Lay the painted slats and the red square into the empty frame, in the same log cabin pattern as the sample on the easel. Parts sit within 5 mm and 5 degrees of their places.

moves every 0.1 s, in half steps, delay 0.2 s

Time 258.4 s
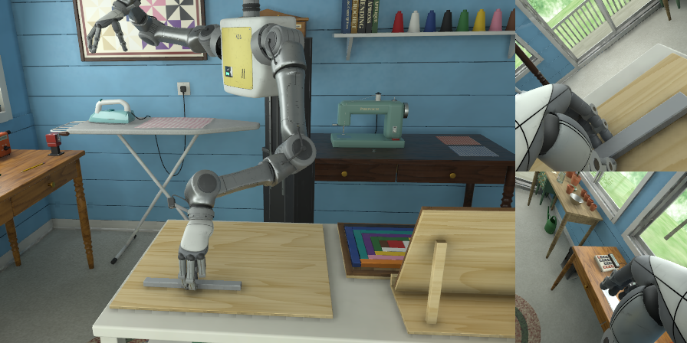C518 R357515680500600500416500446104t509490633i525612635m507613635r489613631e379502773 L458646479500600500509500600019t515468634i526433635m507433635r489456570e527592563

Lr500500497
hold
hold
L502490501
L502474501
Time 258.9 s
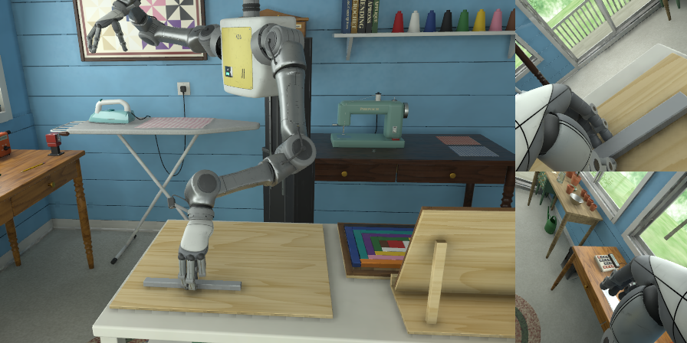C518 R357515680500600500416500446104t509490633i525612635m507613635r489613631e379502773 L458646479500600500509500600019t515468634i526433635m507433635r489456566e527592563

L510464503
L524462508
L548468515503500500500
L575480523
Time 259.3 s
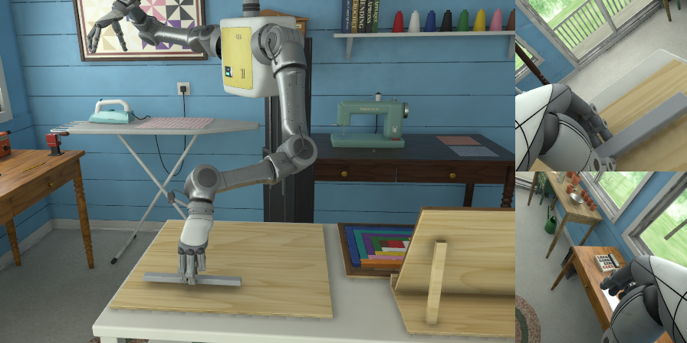C518 R357515680500600500416500446104t509490633i525612635m507613635r489613631e379502773 L459640479500600500509500600019t515468634i526433635m507433635r489456566e531591562

L597492526504500501500e587496519
L608498529504500501500e596492525
L612500527e594488527
L612502527504500498500
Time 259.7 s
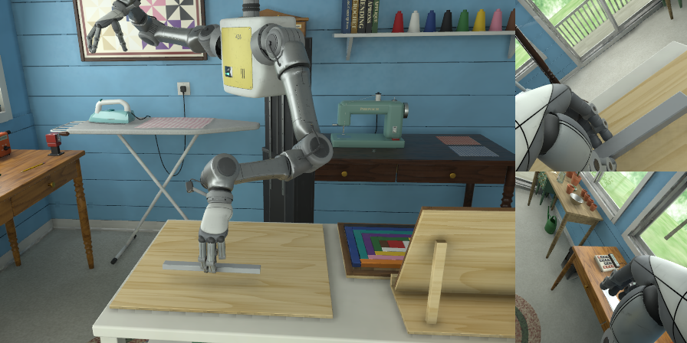C518 R357515680500600500416500446104t509490633i525612635m507613635r489613631e379502773 L475636484500600502509498600019t515468634i526433635m507433635r489456566e548591567

L611502521506500499500
L612502520
L612502520503500500500
L613502518504500498500
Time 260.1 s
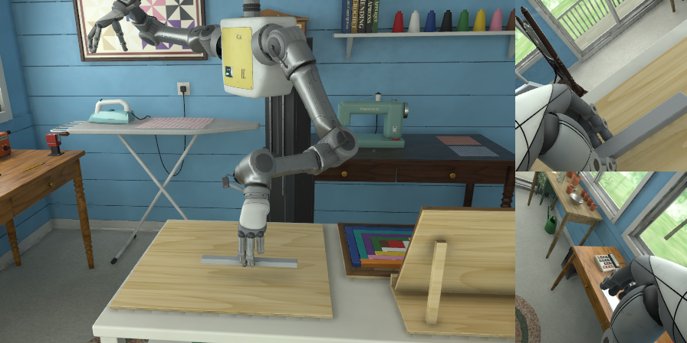C518 R357515680500600500416500446104t509490633i525612635m507613635r489613631e379502773 L498636489500600505509495599019t515468634i526433635m507433635r489456566e567587575

L614502514504500498500e578460529
L612502513504500501500e575456530
L612502510504500501500e569454531
L613502508e565454530
